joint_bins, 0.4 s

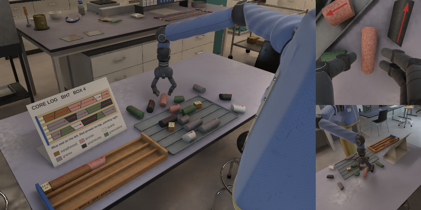R joints 90 59 -110 76 -71 4 83, 788 -644 83, 0 -1 -100, 91 41 -1, 49, tips 0 -36 177, 15 35 178, -15 35 178. Torso joints 743. Base. Camera 102 650 857, 42 -75 -51, -87 -49 0

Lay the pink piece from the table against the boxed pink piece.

124 126 124 124 134 129 127 82 128 128 128 128 128 128 128 128 128 128 128 128 128
